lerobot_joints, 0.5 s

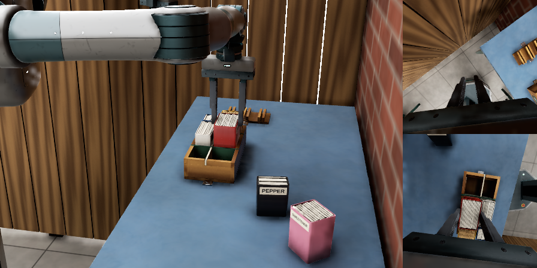R joints 94 20 -98 93 -87 84 -1, 616 -45 117, 0 0 -100, -96 28 0, 58. L joints -17 128 3 121 115 -58 77, 450 451 208, 0 0 -100, 72 -69 0, 26. Torso joints 723. Base. Camera 444 -1302 627, 8 91 -40, 100 -8 0
{"right_j1.pos": 93.8, "right_j2.pos": 19.8, "right_j3.pos": -97.7, "right_j4.pos": 92.9, "right_j5.pos": -86.8, "right_j6.pos": 83.6, "right_j7.pos": -1.2, "right_grip.pos": 45, "left_j1.pos": -17.4, "left_j2.pos": 127.7, "left_j3.pos": 3.2, "left_j4.pos": 121.2, "left_j5.pos": 115.4, "left_j6.pos": -58.5, "left_j7.pos": 77.4, "left_grip.pos": 20, "t1.pos": 723.0, "forward.pos": 0.0, "left.pos": 0.0, "turn_left.pos": 0.0}

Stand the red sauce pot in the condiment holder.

{"right_j1.pos": 92.7, "right_j2.pos": 19.8, "right_j3.pos": -98.3, "right_j4.pos": 92.8, "right_j5.pos": -87.9, "right_j6.pos": 82.7, "right_j7.pos": -1.2, "right_grip.pos": 40, "left_j1.pos": -17.4, "left_j2.pos": 127.7, "left_j3.pos": 3.2, "left_j4.pos": 121.2, "left_j5.pos": 115.4, "left_j6.pos": -58.5, "left_j7.pos": 77.4, "left_grip.pos": 20, "t1.pos": 723.1, "forward.pos": 0.0, "left.pos": 0.0, "turn_left.pos": 0.0}
